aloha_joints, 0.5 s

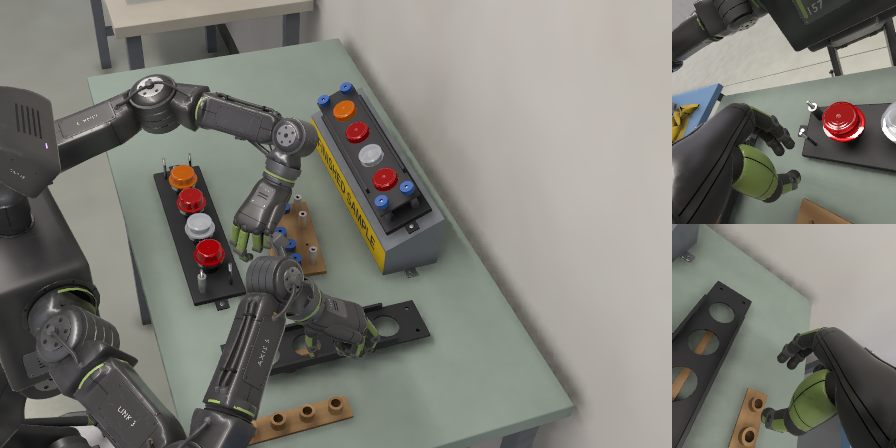R joints 123 83 -93 121 78 -94 54, 401 -393 136, -1 0 -100, 94 -34 -1, 57, tips 15 10 124, 24 83 125, 6 83 125, -10 40 66, -21 39 60. L joints 104 -2 -91 59 141 -97 -88, 403 -90 96, -3 0 -100, 89 45 -3, 24, tips 14 -27 124, 24 -67 126, 6 -67 126, -10 -40 66, -22 -39 59. Torso joints 301. Base. Camera -95 -1113 1261, 40 60 -70, 86 -51 5
[1.810, -0.027, -1.586, 1.023, 2.464, -1.691, -1.538, 0.26, 0.014, -0.027, 0.124, 0.024, -0.067, 0.126, 0.006, -0.067, 0.126, -0.010, -0.040, 0.066, -0.022, -0.039, 0.059, 2.153, 1.451, -1.617, 2.110, 1.364, -1.643, 0.940, 0.60, 0.015, 0.010, 0.124, 0.024, 0.083, 0.125, 0.006, 0.083, 0.125, -0.010, 0.040, 0.066, -0.021, 0.039, 0.060, 0.301, 0.000, 0.000, 0.000]

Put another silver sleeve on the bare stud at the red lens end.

[1.795, -0.005, -1.588, 0.930, 2.410, -1.540, -1.335, 0.26, 0.015, -0.027, 0.124, 0.024, -0.067, 0.126, 0.006, -0.067, 0.126, -0.010, -0.040, 0.065, -0.021, -0.040, 0.059, 2.152, 1.452, -1.617, 2.111, 1.364, -1.642, 0.940, 0.60, 0.015, 0.011, 0.124, 0.024, 0.083, 0.125, 0.006, 0.083, 0.125, -0.010, 0.040, 0.066, -0.021, 0.039, 0.060, 0.302, 0.000, 0.000, 0.000]
